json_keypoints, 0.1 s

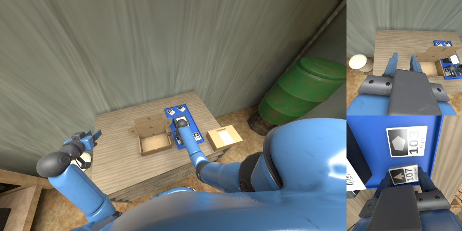R 495 -202 822, 0 0 -100, -99 -10 0, 69. L 490 272 1182, 81 -14 -58, -17 -98 0, 36. Base. Head -17 52. Camera 102 -22 1690, 59 -18 -79, -29 -96 0
{"right": {"points": [494.8, -202.1, 942.3, 539.2, -197.1, 822.3, 450.2, -206.4, 822.3]}, "left": {"points": [393.7, 288.8, 1250.9, 485.4, 243.9, 1181.9, 495.2, 299.4, 1181.8]}, "base": [0.0, 0.0, 0.000], "head": [-0.298, 0.907]}

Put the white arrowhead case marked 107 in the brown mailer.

{"right": {"points": [495.3, -198.5, 966.9, 537.4, -193.3, 846.7, 452.2, -202.6, 847.1]}, "left": {"points": [393.7, 288.8, 1251.0, 485.4, 243.9, 1181.9, 495.2, 299.4, 1181.9]}, "base": [0.1, -0.2, 0.000]}
